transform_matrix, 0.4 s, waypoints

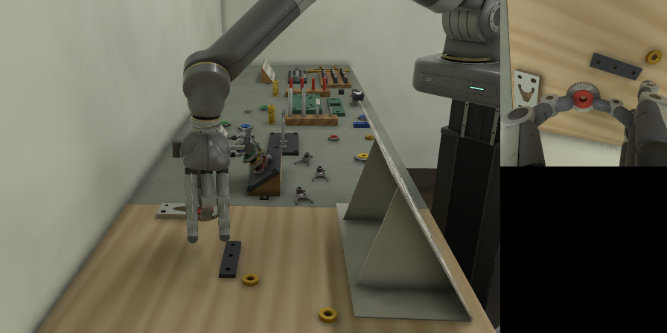R 758 -130 83, 7 -3 -100, 43 90 0, 30, tips 0 -28 158, 30 106 172, 0 24 160, -30 103 174. Base. Camera 1195 663 552, -53 -76 -38, -81 58 -3
matrix: -0.899 0.433 0.072 0.758 0.431 0.902 -0.032 -0.130 -0.079 0.002 -0.997 0.083; gripper: 0.030; thumb: 0.000 -0.028 0.158; index: 0.030 0.106 0.172; middle: 0.000 0.024 0.160; ring: -0.030 0.103 0.174
base: 0.000 0.000 0.000

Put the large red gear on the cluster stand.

matrix: -0.704 0.708 0.044 0.651 0.707 0.706 -0.051 -0.207 -0.067 -0.004 -0.998 0.145; gripper: 0.015; thumb: 0.000 -0.022 0.156; index: 0.030 0.108 0.170; middle: 0.000 0.016 0.156; ring: -0.030 0.109 0.169
